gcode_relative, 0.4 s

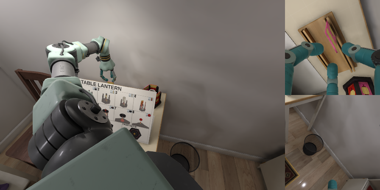R 379 -260 418, 34 78 -52, 92 -39 2, 142, tips 0 -82 147, 71 41 147, -71 41 147. L 316 737 143, 1 0 -100, 74 67 0, 32, tips 0 25 147, 20 -12 146, -21 -12 147. Base. Head 52 47. Camera 72 65 714, 41 54 -73, 79 -61 0

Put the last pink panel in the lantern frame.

T1 G91 G1 X0.4 Y0.2 Z-0.1
T2 G91 G1 X0.0 Y0.7 Z-2.4 A0.0 B0.0 C0.0 S32.3
